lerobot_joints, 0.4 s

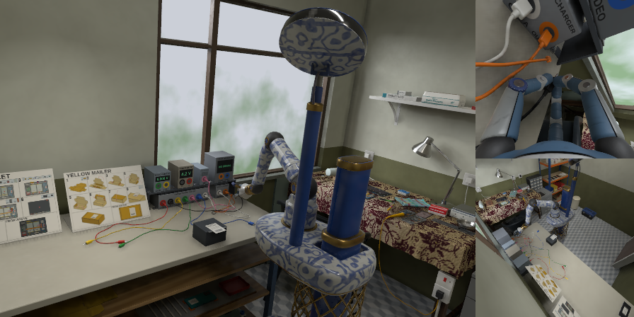R joints 16 61 1 101 -2 -43 60, 705 -175 42, 85 -21 -48, 2 -90 44, 5, tips 0 -12 146, 5 3 143, -9 9 146. Torso joints 528. Base. Camera -876 1141 818, 75 -61 -26, -61 -79 9
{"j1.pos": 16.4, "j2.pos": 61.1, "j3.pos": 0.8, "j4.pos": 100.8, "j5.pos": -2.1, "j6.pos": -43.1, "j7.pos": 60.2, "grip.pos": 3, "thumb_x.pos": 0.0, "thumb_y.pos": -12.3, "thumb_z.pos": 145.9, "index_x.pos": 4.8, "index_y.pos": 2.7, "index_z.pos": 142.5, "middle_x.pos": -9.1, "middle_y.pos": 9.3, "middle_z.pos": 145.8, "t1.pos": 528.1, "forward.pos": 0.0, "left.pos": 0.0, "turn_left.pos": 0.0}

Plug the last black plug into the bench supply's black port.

{"j1.pos": 20.8, "j2.pos": 62.4, "j3.pos": 2.1, "j4.pos": 102.6, "j5.pos": -14.0, "j6.pos": -46.2, "j7.pos": 62.2, "grip.pos": 0, "thumb_x.pos": 0.0, "thumb_y.pos": -7.1, "thumb_z.pos": 143.6, "index_x.pos": 3.8, "index_y.pos": 2.7, "index_z.pos": 142.5, "middle_x.pos": -4.0, "middle_y.pos": 2.6, "middle_z.pos": 142.1, "t1.pos": 528.1, "forward.pos": 0.0, "left.pos": 0.0, "turn_left.pos": 0.0}
